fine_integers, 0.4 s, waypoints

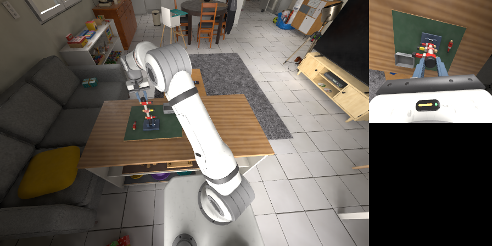R 610 336 1040, 0 0 -100, -26 96 0, 28. Base. Camera -2 144 1580, 60 -6 -80, -9 -100 0
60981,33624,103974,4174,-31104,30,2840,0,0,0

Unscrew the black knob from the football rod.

60987,33550,104046,17279,-26273,-89,1940,21,0,0
